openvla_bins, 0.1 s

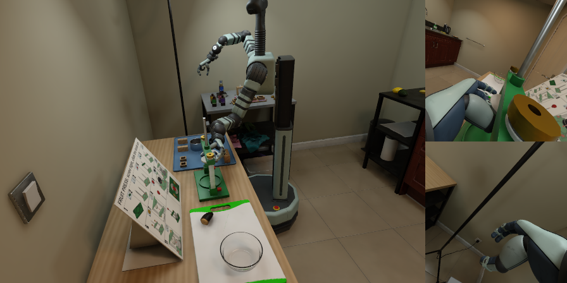R -67 -512 1862, 0 93 37, -100 1 0, 40, tips 12 13 104, 20 66 105, 6 66 105, -8 34 55. L -15 70 1080, -64 61 -47, -72 -26 64, 45, tips 12 0 105, 12 -79 105, 6 -37 59, -8 -34 54. Base. Camera 1529, -7 -89 -45

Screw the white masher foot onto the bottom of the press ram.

128 128 128 128 128 128 126 128 128 128 128 128 128 128 128 128 128 128 128 128 128 126 136 149 131 173 127 123 129 128 133 129 128 128 128 128 128 129 128 128 128
